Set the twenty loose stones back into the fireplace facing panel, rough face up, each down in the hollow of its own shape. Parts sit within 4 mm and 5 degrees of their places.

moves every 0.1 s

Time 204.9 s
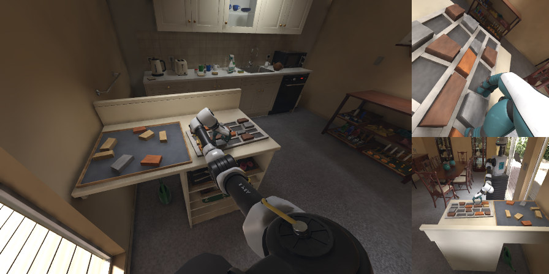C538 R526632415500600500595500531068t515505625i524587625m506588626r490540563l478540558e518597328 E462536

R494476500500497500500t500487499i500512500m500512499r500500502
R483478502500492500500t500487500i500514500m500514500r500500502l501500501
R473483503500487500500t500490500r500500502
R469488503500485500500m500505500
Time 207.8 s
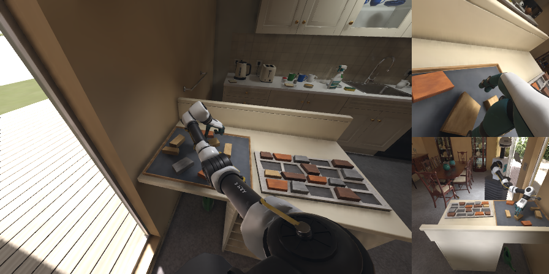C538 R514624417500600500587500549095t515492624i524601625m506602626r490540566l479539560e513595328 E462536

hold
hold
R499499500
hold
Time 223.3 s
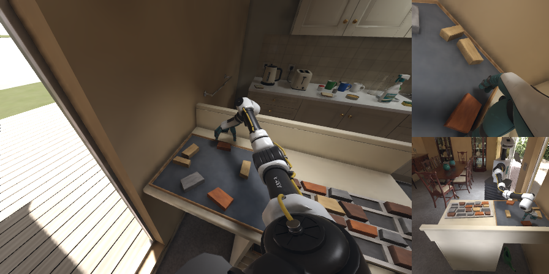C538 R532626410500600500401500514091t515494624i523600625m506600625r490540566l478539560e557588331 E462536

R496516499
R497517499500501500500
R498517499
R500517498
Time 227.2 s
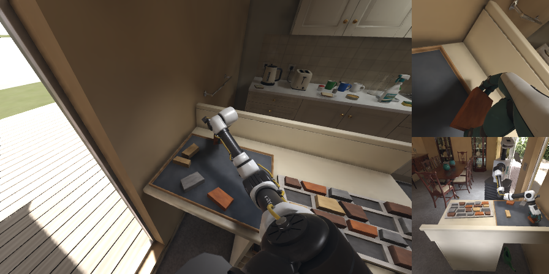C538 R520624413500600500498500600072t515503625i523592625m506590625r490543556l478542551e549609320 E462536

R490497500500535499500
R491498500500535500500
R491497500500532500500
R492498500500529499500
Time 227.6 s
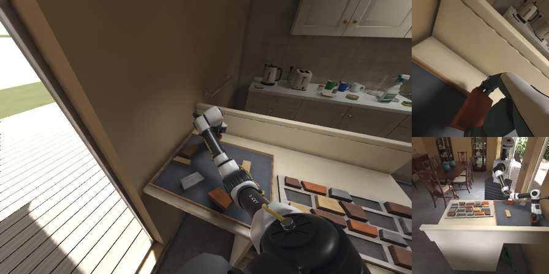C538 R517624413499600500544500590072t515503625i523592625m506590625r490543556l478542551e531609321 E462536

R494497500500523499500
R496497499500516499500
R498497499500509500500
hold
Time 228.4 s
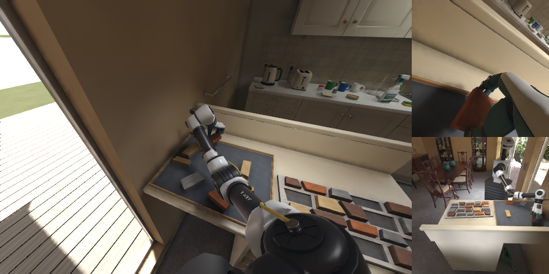C538 R515624414500600500565500576072t515503625i523591625m506590625r490543556l478542551e522606323 E462536

hold
R500497499
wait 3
B499500498
B498500492
B495499482
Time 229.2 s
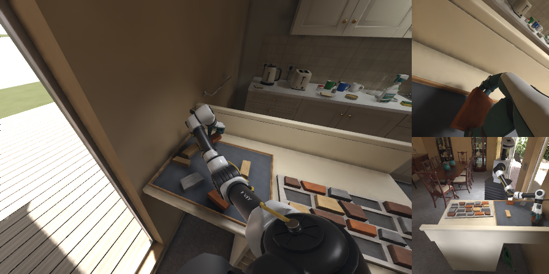C538 R515624414500600500565500576072t515503625i523591625m506590625r490543556l478542551e522606323 E462536

R501497498 B493499472
B490499462
B488499453
B485498445
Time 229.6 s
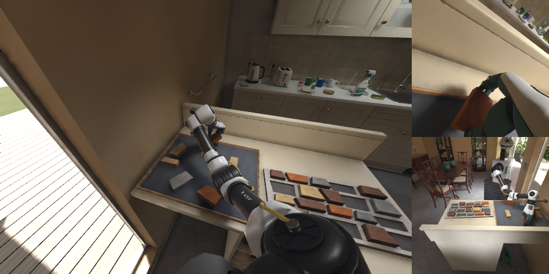C538 R516624414500600500565500576072t515503625i523591625m506589625r490543556l478542551e523606323 E462536

B483498438
B481498431
R500497498 B480498425
B479498420
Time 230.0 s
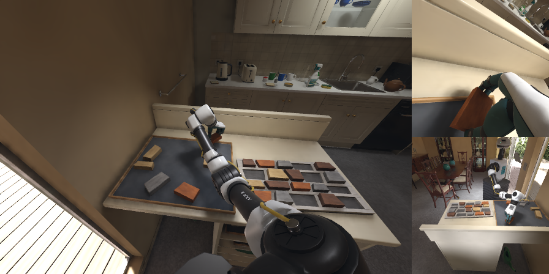C538 R515624414500600500565500576072t515503625i523591625m506589625r490543556l478542551e522606323 E462536

B478498417
B478498415
B478498414
B477499413
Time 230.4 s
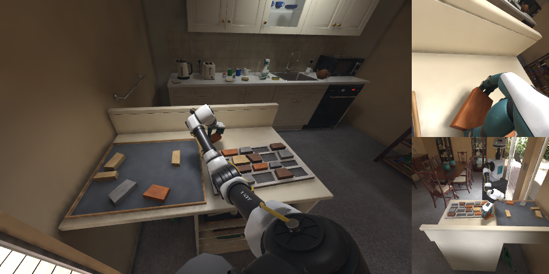C538 R515624414500600500565500576072t515503625i523591625m506589625r490543556l478542551e522606323 E462536

B477499415
B478498418
B479498421
B480498426
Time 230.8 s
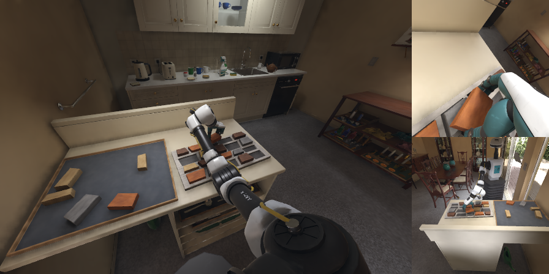C538 R515624414500600500565500576072t515503625i523591625m506589625r490543556l478542551e522606323 E462536

B482498431
B484498438
B486499445
B487499453
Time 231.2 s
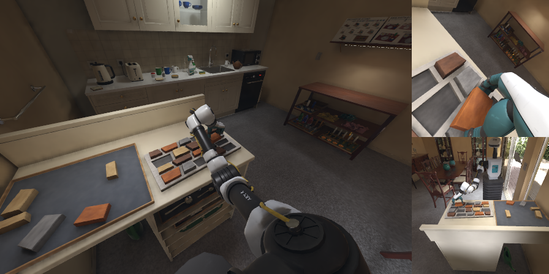C538 R515624414500600500565500576072t515503625i523591625m506589625r490543556l478542551e521605323 E462536

B490499463
B493499472
B496499482
B498500492
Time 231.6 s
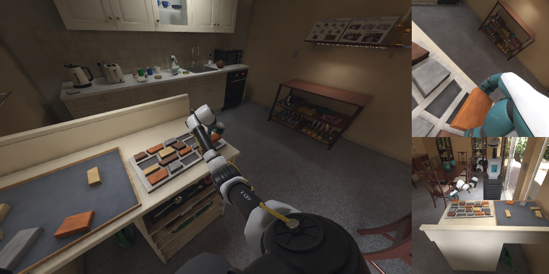C538 R515624414500600500565500576072t515503625i523591625m506589625r490543556l478542551e521606324 E462536

hold
hold
hold
hold
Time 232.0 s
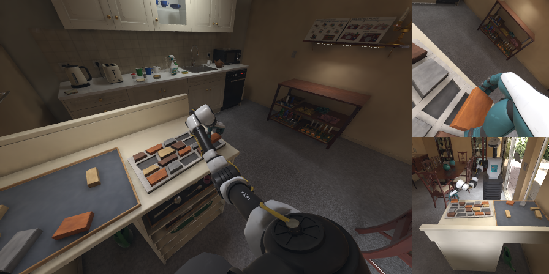C538 R515624414500600500565500576072t515503625i523591625m506589625r490543556l478542551e522605323 E462536

hold
R502503501
R503509504
R503515504
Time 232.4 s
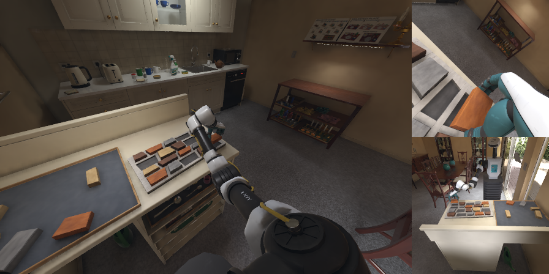C538 R516626415500600500565500576072t515503625i523591625m506589625r490543556l478542551e522606323 E462536

R502516502
R501515499
R500511498
R500508498
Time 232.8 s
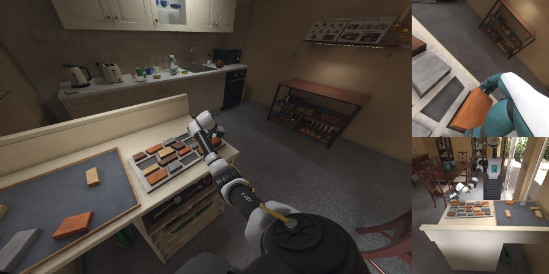C538 R516633416500600500565500576072t515503625i523591625m506589625r490543556l478542551e523607322 E462536

R500507498
R500507498
R500505499
R500502499
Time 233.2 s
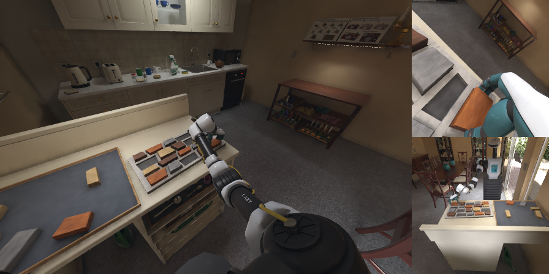C538 R516637416500600500565500576072t515503625i523591625m506589625r490543556l478542551e523608321 E462536

hold
hold
Rt502535496i500481500m500483498
Rt500512500i500494500m500494499
Rt500499500i500501500m500501500
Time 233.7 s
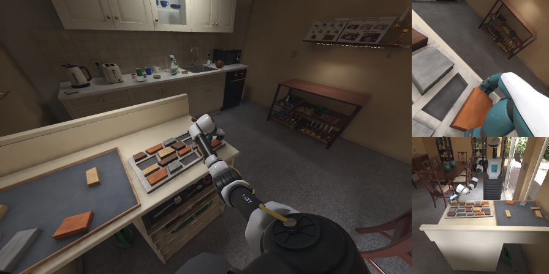C538 R516637416500600500565500576074t514502625i524592625m506590625r490543556l478542551e523608321 E462536

Rt500497500i499503500m500503500
Rt500496500i499505500m500504500
hold
Ri500501500
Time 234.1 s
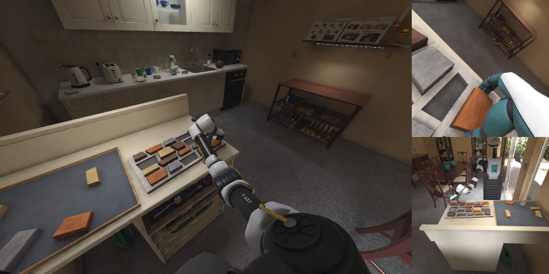C538 R516637416500600500565500576081t514499625i523596625m506594625r490543556l478542551e523608321 E462536

Rm500501500
Rt500498500
R499495498
R499490498
R499482498
R500476498500499500500t501500499i501495500m500495500r500497510l501497509
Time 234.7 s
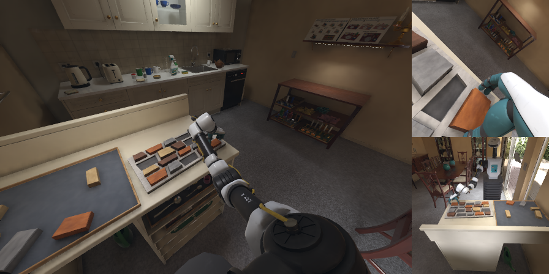C538 R516634416500600500565500576082t514499625i523596625m506594625r490543556l478542551e523608322 E462536

R499474499500496499500t501501499
R498476500499492498500t501503500i501495500m500495500
R496482500497484496500t500505500i500496500
R494486500496477495500t500503500i500499500
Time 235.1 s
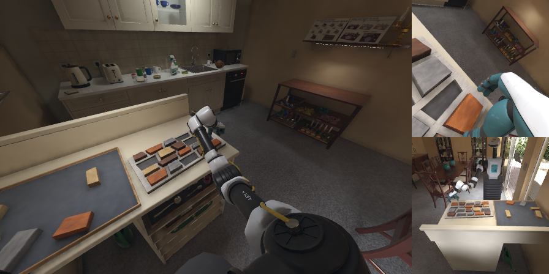C538 R516626416503600499556500583074t515501625i524590625m506589625r490540566l479539560e523605324 E462536

R492492500496470493500t500512500i499494500m500494499r500501499l500501498
R491495501497466492500t500503500i500498500m500498500r500501500l500501500
R491498500498466491500t500511500i500494500m500495500r500501498l500501498
R492498500499470492500t500496500i500502500m500503501r500500501l500500501
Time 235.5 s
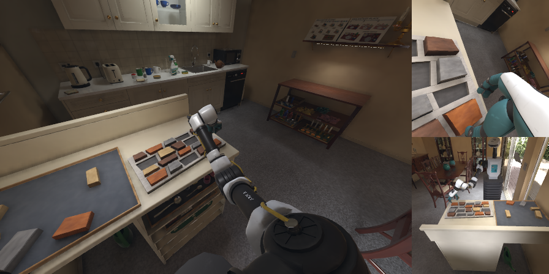C538 R513624417515599497516500599062t515509625i524586625m506586625r490541565l479540559e525606323 E462536

R494498499500478494500t500496500
R496498499501487497500
R498498498501494499500
hold
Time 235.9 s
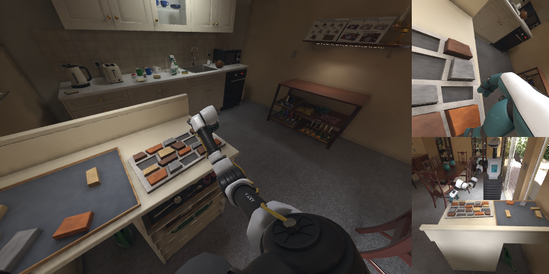C538 R511624417520598502494500600068t515505625i523588625m506588626r490540566l478539560e527608322 E462536

R500498499
hold
hold
B500500501
B499498506
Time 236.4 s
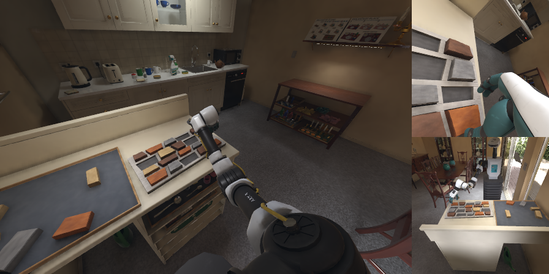C538 R511624417520598502494500600068t515505625i523588625m506588626r490540566l478539560e527608322 E462536

B498496513
B496494521
B495493528
B494491534
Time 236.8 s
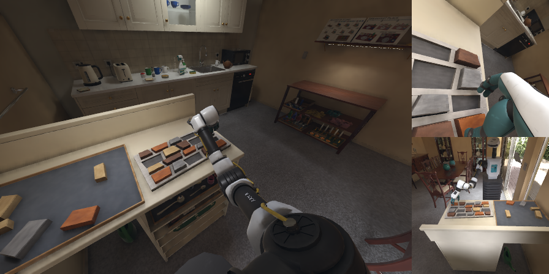C538 R511624417520598502494500600068t515505625i523588625m506588626r490540566l478539560e528608322 E462536

B493489541
B491487548
B490486554
B490484560
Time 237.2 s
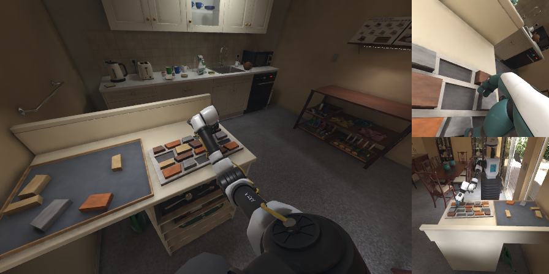C538 R511624417520598502494500600068t515505625i523588625m506588626r490540566l478539560e528608322 E462536

B489482564
B488481570
B488480574
B488479578
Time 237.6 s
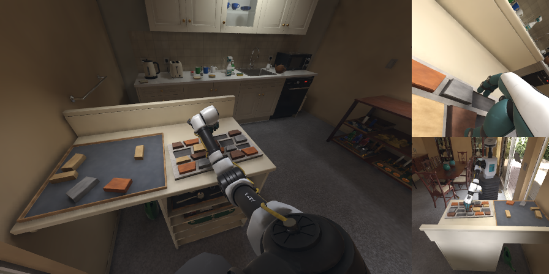C538 R511624417520598502494500600068t515505625i523588625m506588626r490540566l478539560e529608322 E462536

B487478581
B486477584
B486476586
B485475588
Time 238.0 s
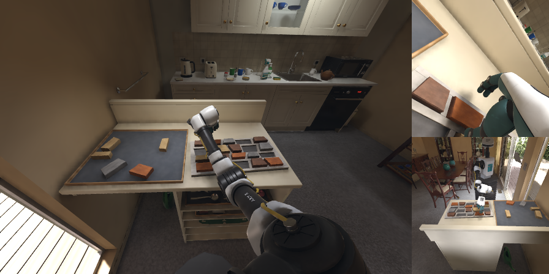C538 R511624417520598502494500600068t515505625i523588625m506588626r490540566l478539560e529608322 E462536

B485475590
B485475591
B486475590
B486476588
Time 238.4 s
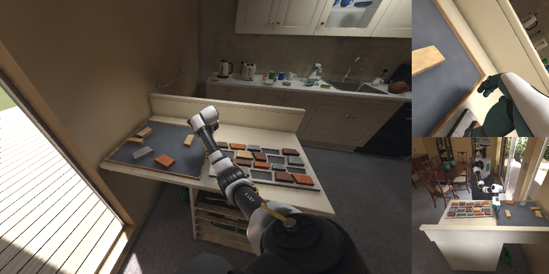C538 R511624417520598502494500600068t515505625i523588625m506588626r490540566l478539560e528608322 E462536

B486476587
B486477586
B486477584
B486478581
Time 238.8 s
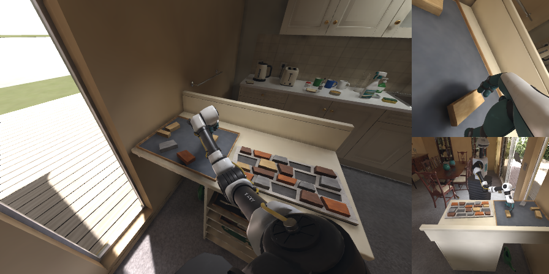C538 R511624417520598502494500600068t515505625i523588625m506588626r490540566l478539560e528608322 E462536

B487479577
B488480573
B489481570
B489482564
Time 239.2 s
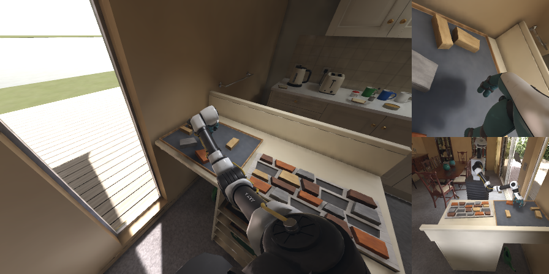C538 R511624417520598502494500600068t515505625i523588625m506588626r490540566l478539560e528608322 E462536

B490484558
B491486552
B492488547
B493489541
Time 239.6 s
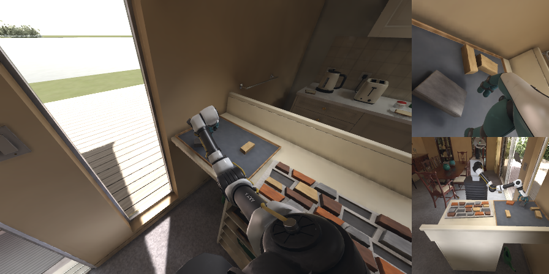C538 R511624417520598502494500600068t515505625i523588625m506588626r490540566l478539560e528608322 E462536

B494491533
B495493526
B496495520
B498497513
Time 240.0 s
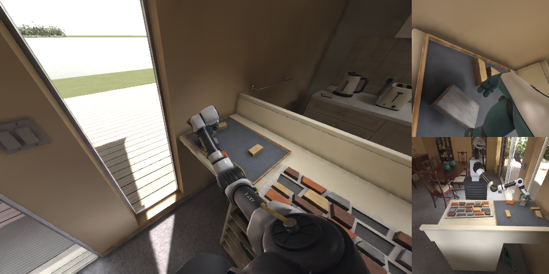C538 R511624417520598502494500600068t515505625i523588625m506588626r490540566l478539560e527608322 E462536

hold
hold
hold
hold
